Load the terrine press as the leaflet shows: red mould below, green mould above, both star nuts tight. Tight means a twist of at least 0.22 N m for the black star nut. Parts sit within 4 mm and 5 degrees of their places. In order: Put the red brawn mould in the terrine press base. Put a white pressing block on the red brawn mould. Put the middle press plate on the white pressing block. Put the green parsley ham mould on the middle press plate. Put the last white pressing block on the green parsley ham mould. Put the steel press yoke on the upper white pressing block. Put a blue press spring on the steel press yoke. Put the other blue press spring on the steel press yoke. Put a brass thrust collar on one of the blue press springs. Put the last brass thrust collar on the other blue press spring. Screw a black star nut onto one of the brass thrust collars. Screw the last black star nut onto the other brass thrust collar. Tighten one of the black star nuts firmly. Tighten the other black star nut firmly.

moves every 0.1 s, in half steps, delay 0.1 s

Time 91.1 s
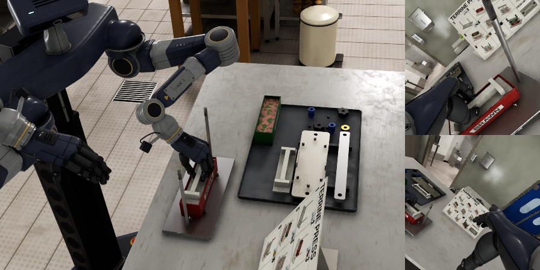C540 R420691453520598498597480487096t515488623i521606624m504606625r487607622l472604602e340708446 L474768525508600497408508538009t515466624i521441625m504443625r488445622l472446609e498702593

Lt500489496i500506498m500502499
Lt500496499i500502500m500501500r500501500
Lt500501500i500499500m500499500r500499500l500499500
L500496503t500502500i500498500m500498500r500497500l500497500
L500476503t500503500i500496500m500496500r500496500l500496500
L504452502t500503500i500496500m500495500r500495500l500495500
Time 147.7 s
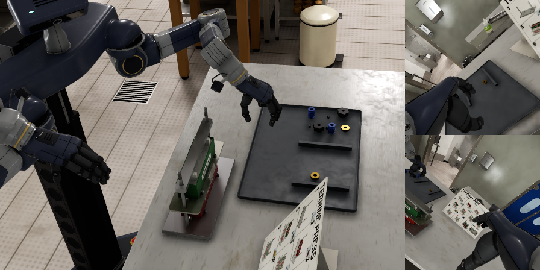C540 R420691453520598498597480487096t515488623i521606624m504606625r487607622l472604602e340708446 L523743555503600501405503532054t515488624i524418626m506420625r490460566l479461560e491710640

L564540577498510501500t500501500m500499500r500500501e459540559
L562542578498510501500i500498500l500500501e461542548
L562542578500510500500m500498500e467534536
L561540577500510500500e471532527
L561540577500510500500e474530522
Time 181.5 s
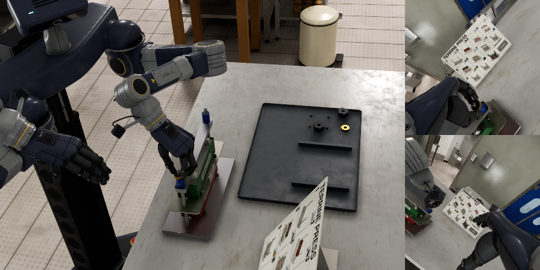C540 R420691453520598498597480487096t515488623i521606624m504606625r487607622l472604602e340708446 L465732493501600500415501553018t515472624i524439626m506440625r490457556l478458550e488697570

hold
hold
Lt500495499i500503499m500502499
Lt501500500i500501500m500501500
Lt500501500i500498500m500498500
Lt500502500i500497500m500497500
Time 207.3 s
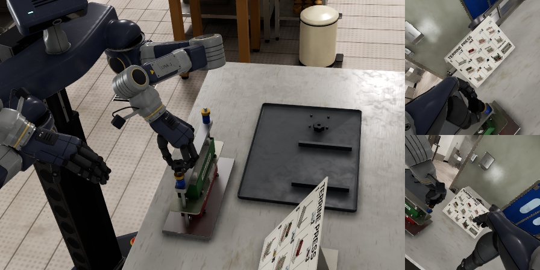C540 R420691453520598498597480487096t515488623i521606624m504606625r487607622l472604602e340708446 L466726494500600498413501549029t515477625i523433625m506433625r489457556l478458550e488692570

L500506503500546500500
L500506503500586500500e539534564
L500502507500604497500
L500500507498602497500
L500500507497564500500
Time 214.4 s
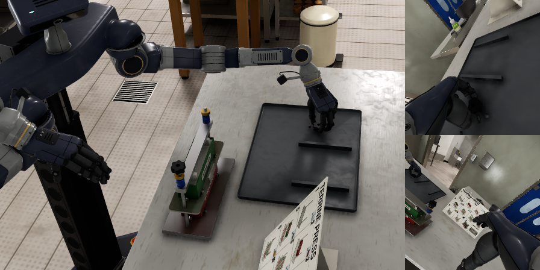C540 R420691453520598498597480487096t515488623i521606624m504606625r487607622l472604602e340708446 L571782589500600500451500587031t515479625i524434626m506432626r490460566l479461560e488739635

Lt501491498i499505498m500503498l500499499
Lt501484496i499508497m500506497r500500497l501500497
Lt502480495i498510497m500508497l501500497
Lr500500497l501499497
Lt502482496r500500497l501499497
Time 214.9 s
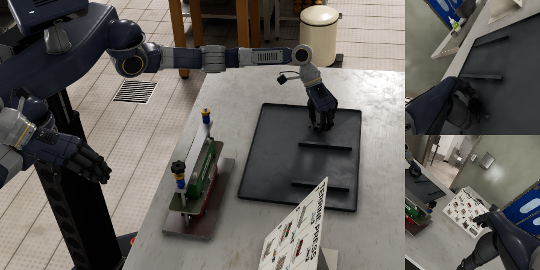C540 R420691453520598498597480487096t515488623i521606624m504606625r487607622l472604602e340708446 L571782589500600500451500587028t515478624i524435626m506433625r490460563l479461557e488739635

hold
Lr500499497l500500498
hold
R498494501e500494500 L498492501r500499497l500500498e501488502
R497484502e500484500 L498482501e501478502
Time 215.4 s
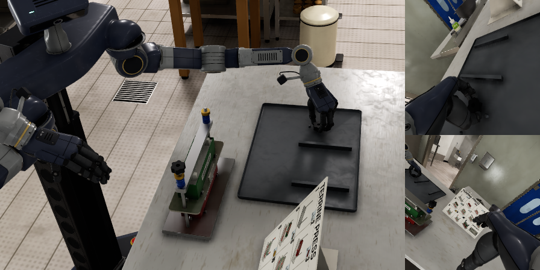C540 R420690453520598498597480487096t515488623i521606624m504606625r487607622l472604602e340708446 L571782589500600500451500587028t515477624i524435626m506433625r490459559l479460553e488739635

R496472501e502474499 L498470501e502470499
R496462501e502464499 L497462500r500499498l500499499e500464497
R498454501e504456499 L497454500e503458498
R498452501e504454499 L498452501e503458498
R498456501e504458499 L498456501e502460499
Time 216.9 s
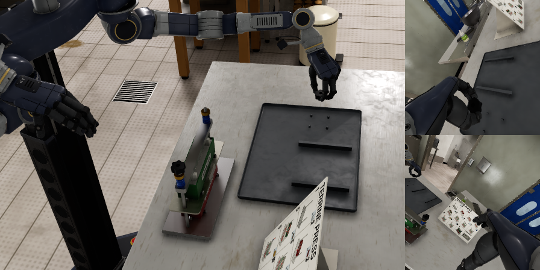C540 R420658453520598498597480487096t515488623i521606624m504606625r487607622l472604602e340677446 L571749589500600500451500587028t515477624i524435626m506433625r490458556l478459551e488707636

R497460500e502462499 L497460500e500462497
R497462500e502462499 L497460502e500462497
R497462502e502462499 L497460502e500460497
R497460502e502462499 L497460500e502458496
R497464502e500464500 L497464500e502460496
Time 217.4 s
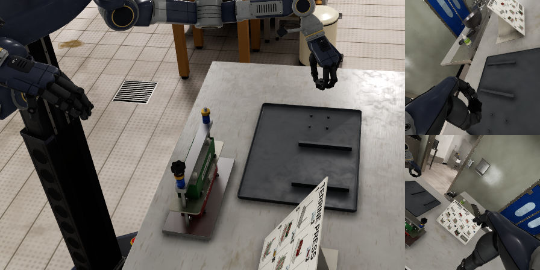C540 R420647453520598498597480487096t515488623i521606624m504606625r487607622l472604602e340666446 L571738589500600500451500587028t515477624i524435626m506433625r490458556l478459551e488697636

R498474501e497472500 L498472501e502464496
R497484500 L498482501e500476497
Le500492497
hold
hold
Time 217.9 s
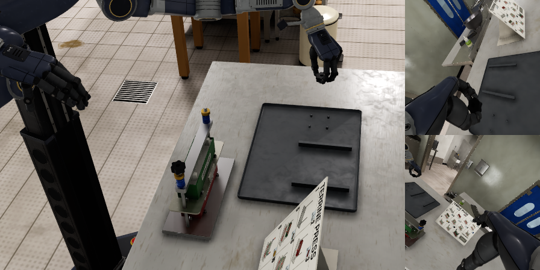C540 R420643453520598498597480487096t515488623i521606624m504606625r487607622l472604602e340660446 L571734589500600500451500587028t515477624i524435626m506433625r490458556l478459551e488690635

hold
hold
L476492495500492500500
L453486485500482500500
L432482477500474500500
L415480472500470500500
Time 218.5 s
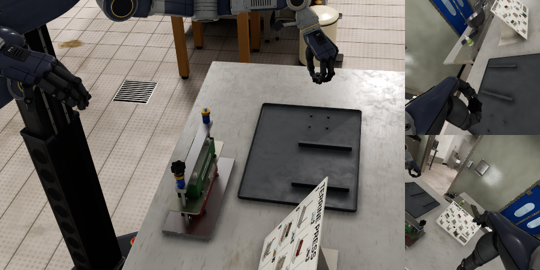C540 R420642453519598498597480487096t515488623i521606624m504606625r487607622l472604602e340660446 L567732587500600500445500584028t515477624i524435626m506433625r490458556l478459551e484693640

L408480469498468501500
L410480468498466501500
L410482468500466500500e469518522
L410482468500466500500e477514513
L410482468498466501500e487512503
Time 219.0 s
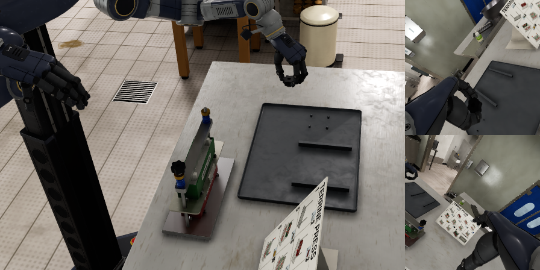C540 R420642453520598498597480487096t515488623i521606624m504606625r487607622l472604602e340660446 L543727579501600500422501563028t515477624i524435626m506433625r490458556l478459551e472701650

L411482470500466503500e497514492
L411482470500466503500e507512482
L410482468500466503500e516508475
L410484468501466502500
L410488468501466502500
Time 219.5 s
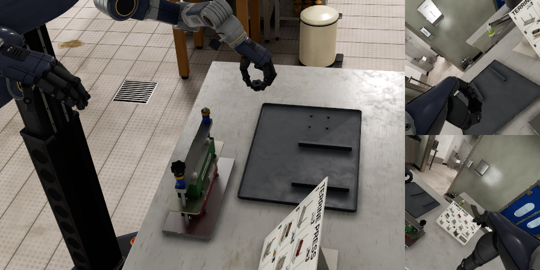C540 R420642453520598498597480487096t515488623i521606624m504606625r487607622l472604602e340660446 L519723570501600499406501534028t515477624i524435626m506433625r490458556l478459551e471705648

L411492470501466502500
L411496470501468502500e547494434
L417502470501470502500e565456440
L425506474501472502500e588390448
L434508480502476503500e589356442
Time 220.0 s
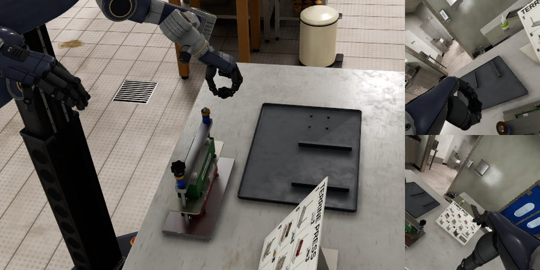C540 R420642453520598498597480487096t515488623i521606624m504606625r487607622l472604602e340660446 L495721561501600499400501503028t515477624i524435626m506433625r490458556l478459551e482703633

L445506484502478503500e566372432
L459504489501484502500e537412436
L478502494501492502500e516448462
L492500499e507476490
Le502492499
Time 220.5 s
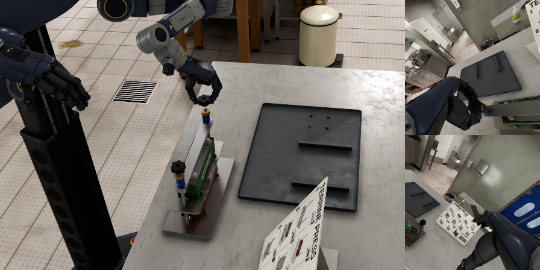C540 R420643453520598498597480487096t515488623i521606624m504606625r487607622l472604602e340660446 L483723557501600500401501487028t515477624i524435626m506433625r490458556l478459551e497675618

hold
hold
hold
hold
L501506502500500503500e499496506
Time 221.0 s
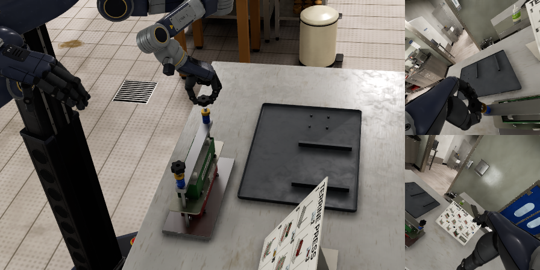C540 R420642453520598498597480487096t515488623i521606624m504606625r487607622l472604602e340660446 L482723557500600500401500487028t515477624i524435626m506433625r490458556l478459551e497674618

L501512502498500504500e500488510
L500512503e501484504
L501508504e501482502
L500504503e502482499
L498502501e502480496
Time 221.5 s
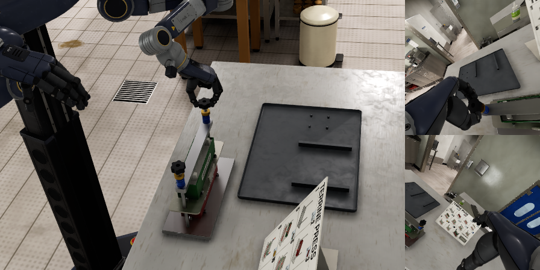C540 R420642453520598498597480487096t515488623i521606624m504606625r487607622l472604602e340660446 L483725557499600499401498487028t515477624i524435626m506433625r490458556l478459551e498671619

L498502501e502480496
Le501478494
L500502503e502480499
L500502503500506500500e501474502
L498500504498544501500e488454547
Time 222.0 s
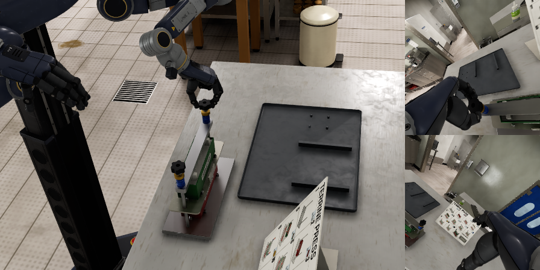C540 R420642453520598498597480487096t515488623i521606624m504606625r487607622l472604602e340660446 L483726556498600499401498487028t515478624i524435626m506433625r490458556l478459551e498666618

L497500502497586500500
L498500504497604500500
L499498506499602498500
L499498506499566498500
hold
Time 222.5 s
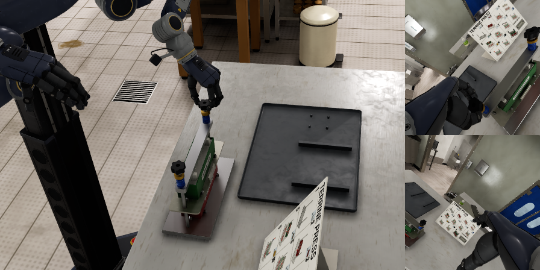C540 R420642453520598498597480487096t515488623i521606624m504606625r487607622l472604602e340660446 L483726557499600500420499560028t517477624i524435626m507434625r490458556l478459551e488654643

Li499512497m499507498r500499500l500499499
hold
hold
hold
hold
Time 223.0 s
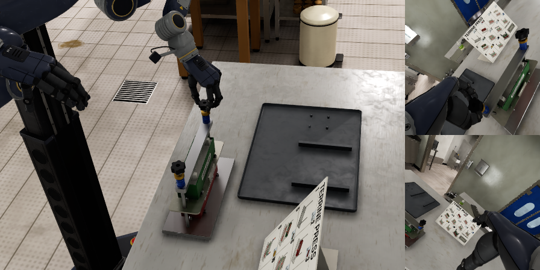C540 R420642453520598498597480487096t515488623i521606624m504606625r487607622l472604602e340660446 L483726556499600499423499564028t517477624i525435626m506434625r490457556l478458550e486653647

L500500503t498482496i498511497e499534511
Le496562518
Le491570517
Le491570512
Le487582513
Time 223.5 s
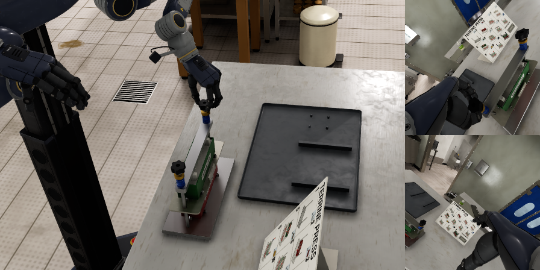C540 R420642453520598498597480487096t515488623i521606624m504606625r487607622l472604602e340660446 L483726556498600499423499564028t516478625i524435626m506434625r490457556l478458550e485663650

Le489556509
hold
hold
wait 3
Ri501500500r500494501l500499500 Lt498482496
Ri502500500m501500500r500467498l502482507
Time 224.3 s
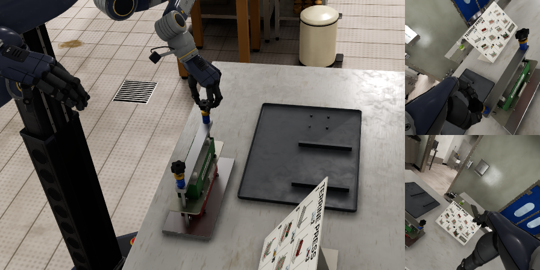C540 R420642453520598498597480487096t515488623i521606624m504606625r487607622l472604602e340660446 L483726556499600499423499563028t516478625i524435626m506434625r490457556l478458550e483675651

Rm502500500r502439474l505451500
Ri502500500r502447453l507439474
Rr504473453l505459452
Rr501494475l503486463
Rl500500483
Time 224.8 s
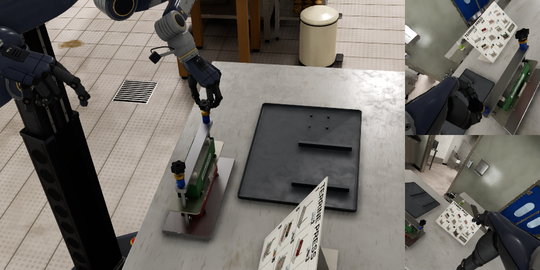C540 R420642453520598498597480487096t515488623i524605624m506606625r490541578l478538578e340660446 L483726556499600499423499563028t516478625i524435626m506434625r490457556l478458550e483675651

Rr500500498
R503508508500496500500t500507501i500490501m500492500r500501496l501501497 L501500504500518500500
R511528514498488501500t500512501i500485501m500488500 L499502506500552500500
R517542519497482502500t500513501i500487500m500488500 L499502506498576501500e464434548
R520552523497480502500t500512500i500489500m500488500e510520497 L502500506497576500500e476420531
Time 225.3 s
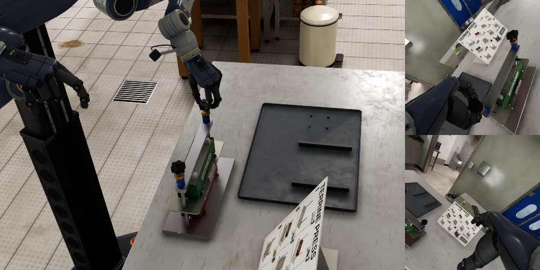C540 R421645454519598498598481491087t515495624i524595626m506599625r490540567l479539560e341662446 L482726556498600500436499576028t515478625i524435626m506434625r490457556l478458550e480672655

R523556523498478504500t500513500i500495500m500488500e518546494 L502500506497566500500
R523558523500478503500t500505500i500495500m500490500e525552493 L504500505497562500500
R525560523500478503500t500505500i500496500m500495500 L505502504499564498500e502518499
R525562526497476502500t500504500i500498500m500499500r500500499 L505500504497568500500e505574494
R526564528497474502500t501514499i499494500m500495499r500500497l500500498 L505500504497572500500e513588480
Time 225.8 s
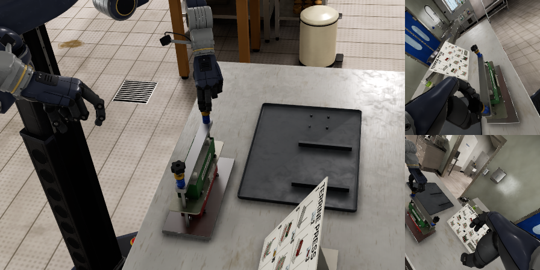C540 R427661459516599500598484512059t515509624i524583625m506582625r490540567l479539560e345674445 L482726556499600500495500600028t516477625i524435626m506433625r490457556l478458550e477661659

R532576528496472505500t500502500i500498500m500498500r500500499l500500499 L505500504497584500500
R536586530496468505500t500497500m501500500r500500501l500500501 L507502502499594498500
R537592532496466505500i500502500l500500501 L506500501499598498500e552514427
R536592533496466505500i500501500m500501500 L506500501497598500500
R536590533498466504500e528548514 L506502501497600500500e552492413
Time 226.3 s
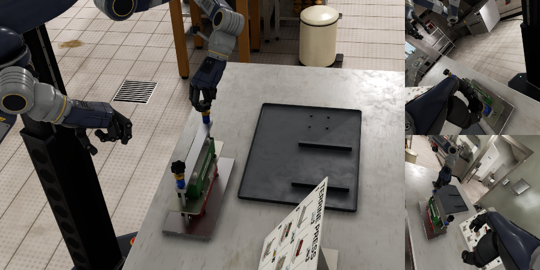C540 R436686468511599501590489543053t515513624i524581625m507581625r490540566l479539560e355693447 L482726557498600499576502565028t516476625i525434626m506433626r490457556l478458550e488677643

R536590533498466504500e528542514 L504500499499600498500t498484496i498513496e549472407
R536588533496466505500e534538512 L504500499498598497500e538470405
R541584537496464505500e541530511 L503500498498598497500e535474408
R547572542496464505500e554518504 L503500498499600498500e525448405
R552558548496466505500e564506499 L502500496499590498500e519430413
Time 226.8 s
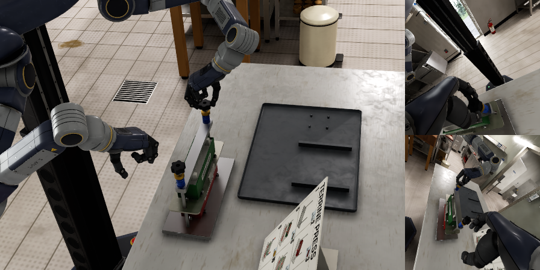C540 R446709476506600502573494568054t515512624i524581625m506581625r490540566l479539559e363701450 L482726557498600499599502486028t515476625i525434626m506432626r490457556l478458550e496671625

R563540555498466504500e581492494 L502500496499552498500e509446446
R565524559498466504500 L502500496499518498500
R556512553497472502500
R544506542498480501500
R524502522500490500500
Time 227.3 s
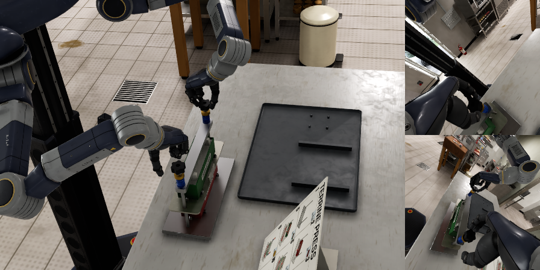C540 R462719491500600500548500588054t515512624i524581625m506581625r490540566l479539559e384699449 L483726557498600499584502446028t514476624i525434626m506432626r490457556l478458550e499661613

R506500505 Lt502485496m500510497
hold
R497498500
R498498501500500500500
hold
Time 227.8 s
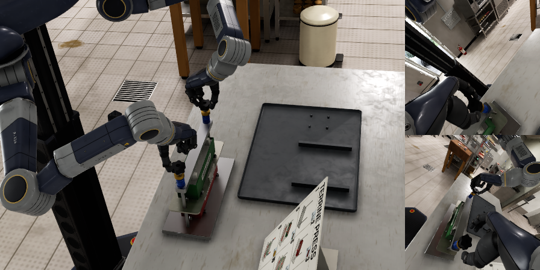C540 R465720494500600500544500590054t515512624i524581625m506581625r490540566l479539559e389698450 L483726557498600499584502446028t514476624i525434626m506432626r490457556l478458550e499661613

hold
Lt503485497i497513496e500508497
Le501526502
Rt500504500i500497500m500497500 Lt503488497i498510497m500508497e500538503
R499500498t500505500i500498500m500498500r500500499 Lt501495499i500504499m500503499e499534498
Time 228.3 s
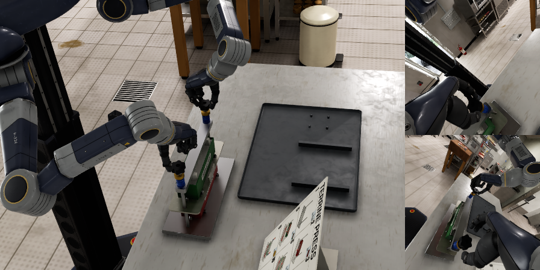C540 R465720494500600500543500590054t515512624i524581625m506581625r490540566l479539559e389699450 L483726557498600499584502446028t514476624i525434626m506432626r490457556l478458550e499664614

R499500498500496500500t501516498i499493499m500493499r500500498l500500498 L499500496t499501500i501500500m500499500
R499500498500466500500t500502500i500499500m500499500r500500499l501500500 L498502497500498497500t499502500i500499500m500498500e500510497
R497502500500432500500t500511498i500493499m500493499r500500499l500500499 L493502498501494494500t499503500i499498500m500498500
R498498501500416500500t499495501i501500501m500500501r500500501l500500501e568462506 L494500499502458496500t500504500i499496500m500496500
R500498503500414500500e569444508 L497500502500416497500t500508500i500489499m500494500r500501504l500501501
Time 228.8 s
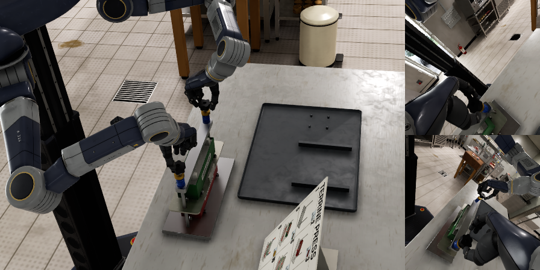C540 R465720493500600500518500598038t516522624i523575625m506575625r490540565l479539559e395696450 L482727557499600500585500447033t514478624i525432626m507429626r490457556l478458550e499669614

R496498505498414501500i500503500e569424505 L496500505499396498500t501504500i499490498l501502505
R496498505498412501500t500497500e569408508 L496500505498392501500i499495499m500498499r500503504l500501504
R497498502500414500500m500501500e568402516 L495498504498390501500t501499500i499500500r500501505l501501506
R498500501502416499500e563412527 L496498501500390500500i500502500r500501505
R497506500502432499500e549428528 L497500500499390498500i500502500r500499503l501501504
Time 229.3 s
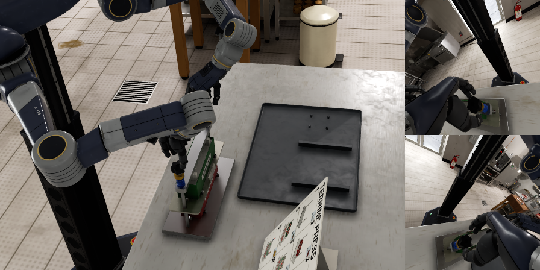C540 R465720494500600500440500580044t515518624i524576625m506576626r490540566l479539559e413675453 L482727557500600500593500537046t514483624i524422625m507424625r490460562l478460556e492672638

R496514498500452500500e533450523 L497500500497392500500r500500502l500500502
R498518497499464498500e527464522 L496498498497400500500l500500501
R499518498499470498500e523478520 L496498498500410500500
R497514500500474500500e518490517 L497498500500420500500
R496512498500476500500e515498513 L497498500499430498500
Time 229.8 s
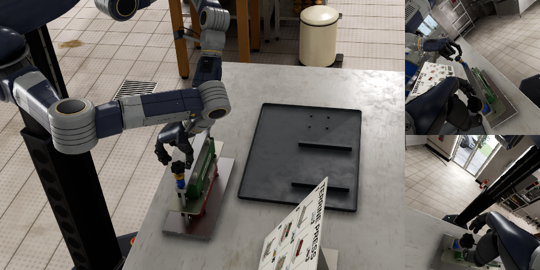C540 R466724494500600500410501543044t515517624i524577625m506576626r490540566l479539559e422661459 L482727557500600501522499598044t515483624i524424625m507424625r490460566l479461559e478666657

R497512500500478500500 L496500498499436498500
R497512500500480500500 L494500499498440501500
R497508500500486500500 L494498499500438500500
L497498500500430500500
L499498498499426498500
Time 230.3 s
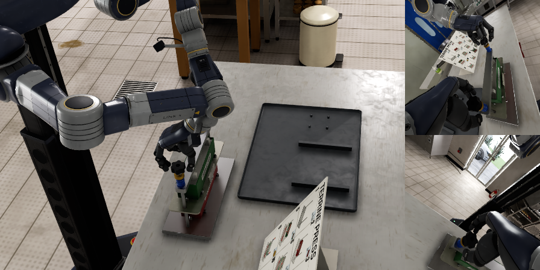C540 R466727493500600500403500525044t515517624i524577625m506576626r490540566l479539559e425662462 L482727557500600501461499592044t515483624i524424625m507424625r490460566l479461559e477658658

L499498498500416500500e552564433
L499498498502404499500
L499500498502396499500
L498500497502392499500e562546347
L494500499504420499500e542512380
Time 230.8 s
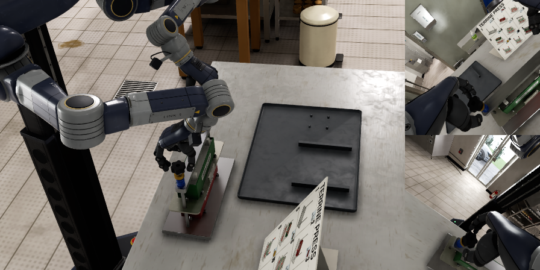C540 R466727494500600500403500525044t515517624i524577625m506576626r490540566l479539559e425662462 L482727557499600499405500532044t515483624i524424625m507424625r490460566l479461559e491677637

L496498501503464498500
hold
hold
hold
hold
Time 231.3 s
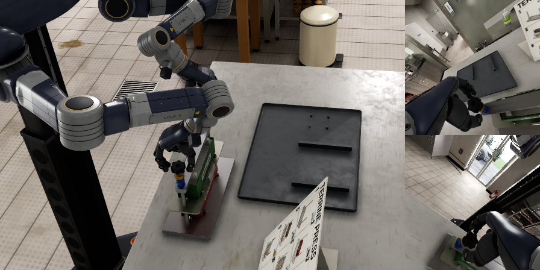C540 R465727493500600500403500525044t515517624i524577625m506576626r490540566l479539559e425662462 L482727557501600499400501496044t515483624i524424625m507424625r490460566l479461559e496679622

hold
R496500495 L499500498
L497500500
hold
hold
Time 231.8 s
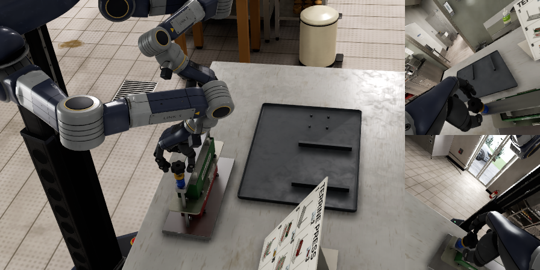C540 R466727493500600500403500525044t515517624i524577625m506576626r490540566l479539559e424662461 L482727557500600500400500496044t515483624i524424625m507424625r490460566l479461559e496679622

hold
R498500501
Re500512500
Re501524502
Rt500502500i500498500m500497499e496530498 L497500500t500497500i500502500m500502500
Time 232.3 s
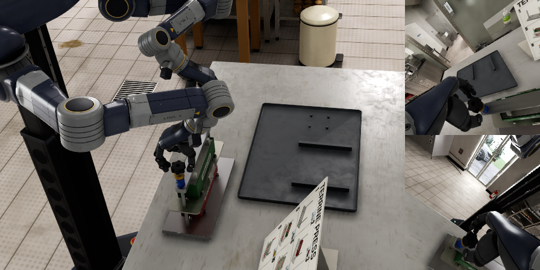C540 R466727493500600500403500525044t515517624i524577625m506576626r490540566l479539559e424663461 L482727557500600500400500496044t515483624i524424625m507424625r490460566l479461559e496678622

Rt500505500i500496500m500494499 L499500498t500495500i500505500m500505500e502490496
R494500499i500496500m500495500 Lt500495500e504482499
Rt500504500i500496500m500496500 L500498500t500496500i500504500m500505500
Rt500504500i500496500m500496500 Lt500496500i500504500m500505500
Rt500501500i500496500m500495500 Lt500501500i500504500m500505500
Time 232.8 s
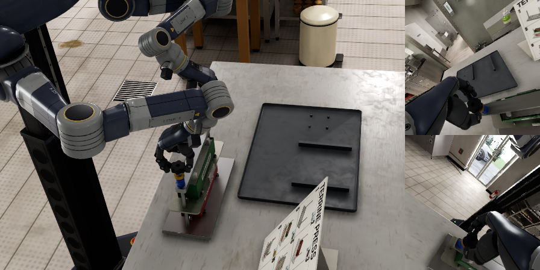C540 R465727493500600500403500525034t515522624i524571625m506570625r490540566l479539559e424666461 L483727557500600500400500496034t515478625i524429625m506430625r490460566l479461559e496676622

Rt500499500i500496500 Lt500501500i500504500m500502500
Ri500496500m500501500 Li500504500m500499500
R498498501500502500500i500496500 Li500504500m500499500
R498498501500534500500i500496500e490502490 Lt500495499i500501500m500503499
R497500500500574500500t501509498i499497499m500495498 Lt501485497i499505499m499508498r500500498l500500498
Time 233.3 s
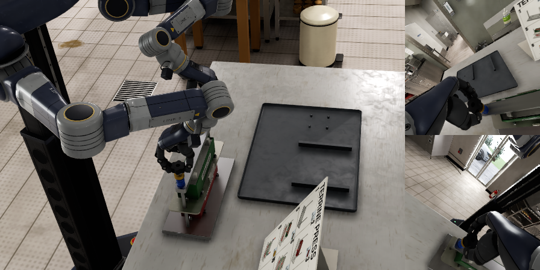C540 R465727493500600500404500529032t515521624i524566625m506570625r490540566l479539559e424666461 L483727557500600500400500496032t515479625i524434626m507431626r490460566l479461559e496676622

R497500500500594497500t501517496i499494498m500491497r500500497l501500497e446512456 Lt501483496i499506498m499508497r500500497
R498500501500600497500t502518496i499493498m500490497 L496498501500502500500t501483496i498508497m500508497l501500497e500490500
R498498501500600500500t502519495i498490497m500488496r500500497 L498498501500534500500t502481495i498509497m500509497r500500497
R498500501502600499500t502521494i498489497m500487496r500500497l501500498e419516456 L498500501500574500500t502480495i498511497m500510496r500500497l501499498
R498500501500600497500t503523493i498487496m499485495l501500498 L497498502500594500500t502478494m500510496l500500498
